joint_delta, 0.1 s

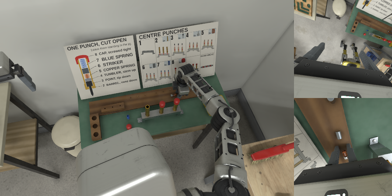R joints 65 34 -70 44 74 -78 -72, 569 -339 25, 1 4 -100, -99 17 0, 24. L joints 145 23 -129 49 -45 113 -161, 472 254 540, 0 0 -100, 0 -100 0, 110. Torso joints 466. Base. Camera 102 -10 1024, 44 -14 -89, -31 -95 0

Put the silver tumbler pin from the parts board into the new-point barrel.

R499489500502495501519500 B500500500
